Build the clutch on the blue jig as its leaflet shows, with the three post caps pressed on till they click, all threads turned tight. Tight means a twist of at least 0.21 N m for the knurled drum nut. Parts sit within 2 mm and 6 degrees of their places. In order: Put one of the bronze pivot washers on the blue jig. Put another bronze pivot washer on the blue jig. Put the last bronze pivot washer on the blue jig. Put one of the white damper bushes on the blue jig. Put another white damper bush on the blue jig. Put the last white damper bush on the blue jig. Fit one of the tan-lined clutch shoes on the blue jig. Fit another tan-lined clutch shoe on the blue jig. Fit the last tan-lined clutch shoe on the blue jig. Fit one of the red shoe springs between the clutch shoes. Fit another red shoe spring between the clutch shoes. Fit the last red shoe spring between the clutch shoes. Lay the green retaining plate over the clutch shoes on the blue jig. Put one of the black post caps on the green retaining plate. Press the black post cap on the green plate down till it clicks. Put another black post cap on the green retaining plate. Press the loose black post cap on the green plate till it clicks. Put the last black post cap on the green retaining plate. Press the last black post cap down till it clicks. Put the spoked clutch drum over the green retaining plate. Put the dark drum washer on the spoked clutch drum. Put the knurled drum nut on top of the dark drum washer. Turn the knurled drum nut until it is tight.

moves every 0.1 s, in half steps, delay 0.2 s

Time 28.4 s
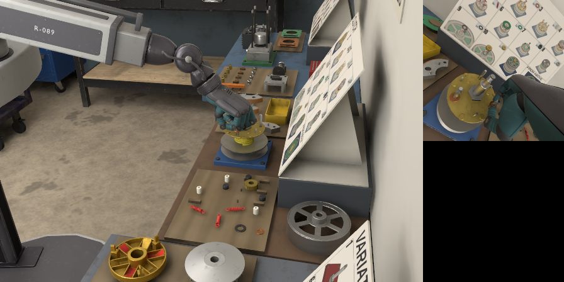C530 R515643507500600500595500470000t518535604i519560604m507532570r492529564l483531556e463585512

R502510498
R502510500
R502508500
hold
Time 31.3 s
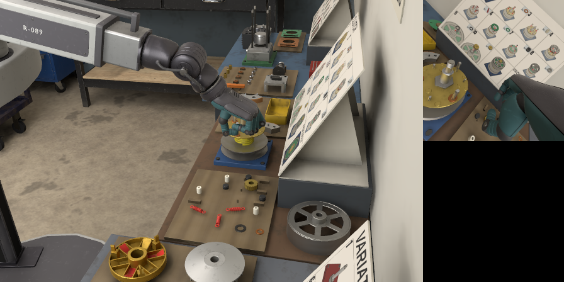C530 R518636484501600501600499497006t518530604i518566605m506536583r491531577l482531569e466580491

R517530391500446498500
R517534393500446498500m500500502
R517538397500448498500
R516542401500454498500
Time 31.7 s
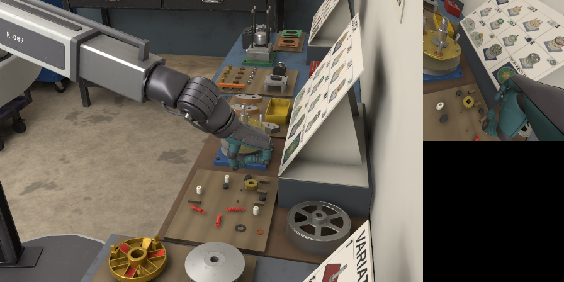C530 R521643460503600502593497537006t518530604i518566605m506536585r491531578l482532570e473586461

R513542414500462500500
R511540430500472500500
R508534451498482500500
R504530469498488500500
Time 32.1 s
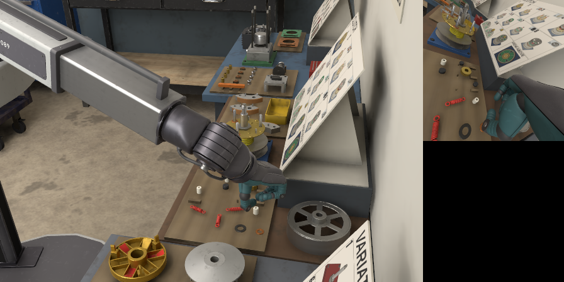C530 R524652440503600503576495565006t518530604i518566605m506536586r491531578l482532570e484594434

R504522483500492500500
R503514494
R500508500
hold
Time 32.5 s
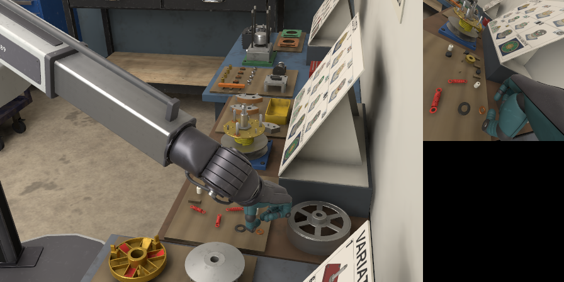C530 R525657434504600504570495571006t518530604i518566605m506536586r491531578l482532570e488600424

R502500500
hold
hold
hold
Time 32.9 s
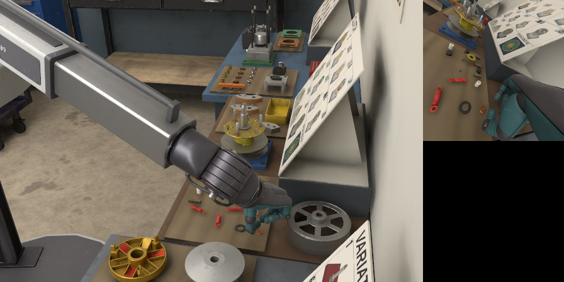C530 R525658434503600504570495571006t518530604i518566605m506536586r491531578l482532570e488601424

R496510502
R494522503
R494526503
R496524502
R498520502
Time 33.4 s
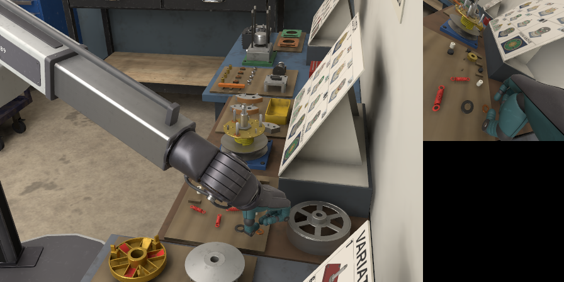C530 R525660434503600503570495571006t518530604i518566605m506536586r491531578l482532570e487603424

R500514502
R500510500
R500506500
hold
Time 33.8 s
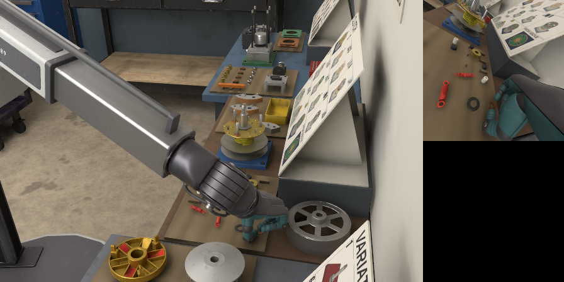C530 R524665435503600504570495571006t518530604i518566605m506536586r491531578l482532570e487607424

hold
Rt500503501i500497500
Rt500504501i501496500
R500504502
Ri501496500
Rt500502500i500495499
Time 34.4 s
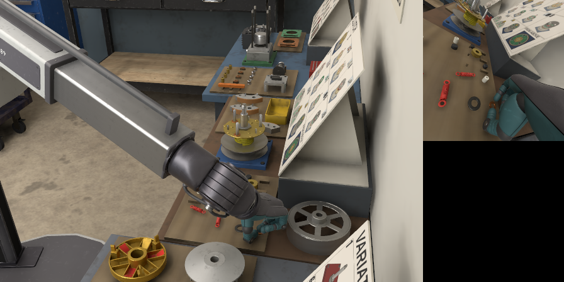C530 R524665435503600503570495571002t517532603i518564605m506536586r491531578l482532570e487607424

hold
Rt500502500i500495499
Rt501500500i501498499r500500499
Rt501503499i501496498m500499497r500499497l501500498
Rt501505497i501494496m500498496r500499496l502499496
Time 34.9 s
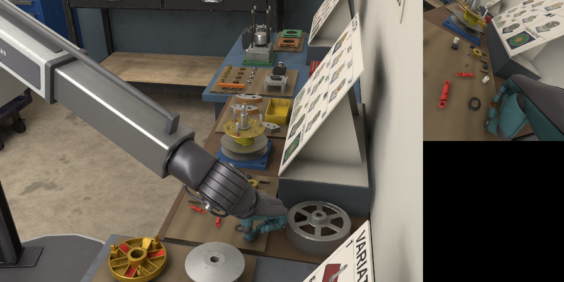C530 R524665435503600503570495571000t517534603i519560604m506536586r491531578l482532570e487607425

R500498500m500498496r500499496
R500486500m500498496r500499496l502499496
R503470508500498500500m500498496r500499496l501499496
R504452520500492500500m500499496r500499496
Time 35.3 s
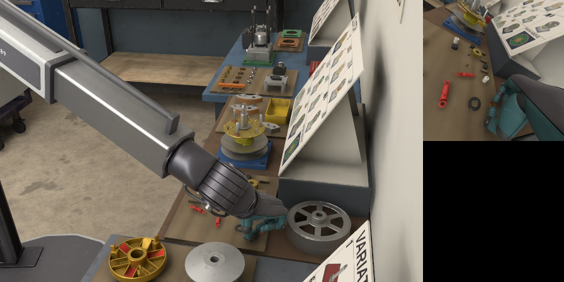C530 R524665435503600503570495571000t518534604i519560604m507534583r492531575l483531567e486607425

R505442544498484500500m500499496r500499496l501499496
R507438572498476502500m500499496r500499496l501500496
R509440592500470502500m500499496r500499496
R513444601500466500500m500499496r500499496l500500498
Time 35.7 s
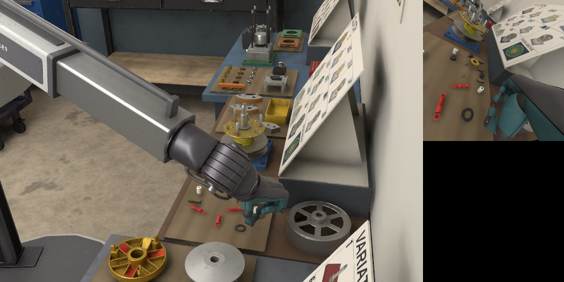C530 R524655440503600503565496575000t518535604i519560604m507533578r492529571l483530562e488599428

R513452607498462502500m500499496r500499496l500500498
R512456609498458502500
R512460609500456502500t499504497m500500497r500500497l500501499
R514462609500456500500
